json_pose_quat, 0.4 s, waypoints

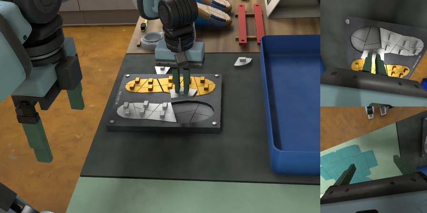R 424 -145 299, 0 0 -100, 0 100 0, 110. L 507 294 73, -1 0 -100, -100 -1 1, 11. Base. Camera 715 -589 695, -23 77 -60, 97 23 -9
{"right": {"position": [0.424, -0.145, 0.299], "rotation": [0.000, 0.000, -1.000, 0.000], "gripper": 0.110}, "left": {"position": [0.507, 0.294, 0.073], "rotation": [0.004, 0.711, -0.703, -0.003], "gripper": 0.011}, "base": [0.000, 0.000, 0.000]}

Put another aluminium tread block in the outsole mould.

{"left": {"position": [0.512, 0.290, 0.054], "rotation": [0.002, 0.741, -0.672, 0.001], "gripper": 0.000}}
